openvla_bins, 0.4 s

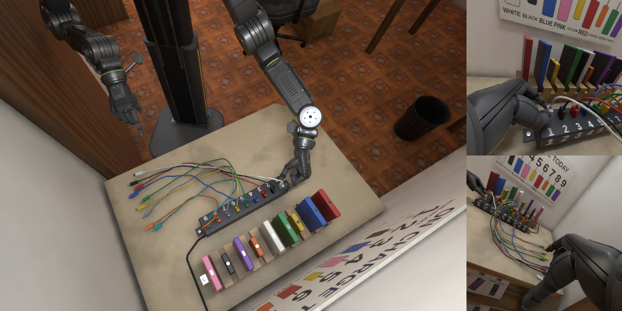R -271 -101 728, 20 60 77, 25 73 -63, 60, tips 13 -11 103, 13 88 104, 5 36 63, -9 33 56, -18 33 50. L 148 80 735, -67 65 36, -54 -76 36, 2, tips 15 -31 104, 13 -53 106, 5 -38 53, -8 -36 47, -19 -35 43. Base. Camera 759, 1 -43 -90

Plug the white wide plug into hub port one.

128 128 128 128 128 128 191 128 128 128 128 128 128 128 128 128 128 128 128 128 128 128 128 127 125 128 129 128 0 126 138 134 126 118 135 128 128 128 128 128 128 128 128 128 128 128 128
